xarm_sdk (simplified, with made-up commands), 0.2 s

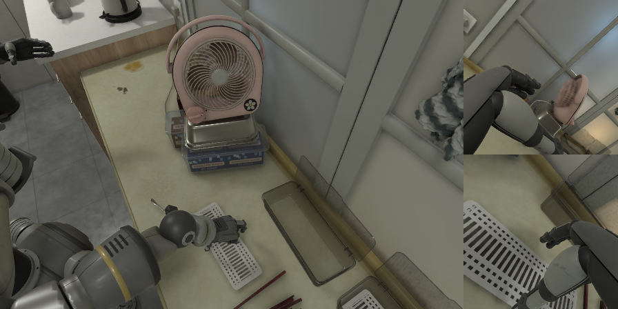R 380 -642 38, -2 -2 -100, 86 -51 -1, 81, tips 13 -11 103, 20 89 104, 5 90 105, -8 33 56, -18 33 50. L 517 27 323, -22 -98 -1, -98 22 -2, 81, tips 13 10 103, 18 -89 104, 3 -89 105, -11 -90 102, -24 -88 86. Camera 134 -831 745, 54 33 -77, 46 -89 -5
right.set_servo_cartesian([380.0, -641.9, 38.2, -179.6, 1.8, 59.3])
right.set_gripper_position(850)
right.move_thumb(12.6, -10.6, 103.2)
right.move_index(19.9, 88.9, 104.3)
right.move_middle(5.2, 89.6, 105.3)
right.move_ring(-8.5, 33.3, 56.1)
right.move_little(-17.8, 33.0, 49.9)
left.set_servo_cartesian([516.9, 27.2, 323.0, -111.5, -88.6, -171.0])
left.set_gripper_position(850)
left.move_thumb(12.6, 10.3, 103.3)
left.move_index(17.8, -89.0, 104.3)
left.move_middle(3.3, -89.5, 105.3)
left.move_ring(-10.6, -90.1, 102.1)
left.move_little(-23.6, -87.9, 85.7)

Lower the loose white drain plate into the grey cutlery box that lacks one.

right.set_servo_cartesian([379.8, -641.7, 19.8, -179.6, 1.8, 59.3])
right.move_thumb(12.5, -10.3, 103.3)
right.move_index(20.0, 88.9, 104.3)
right.move_middle(4.8, 89.6, 105.3)
right.move_ring(-8.5, 33.3, 56.0)
right.move_little(-17.6, 33.1, 49.9)
left.set_servo_cartesian([516.8, 27.1, 323.1, -110.3, -88.6, -172.2])
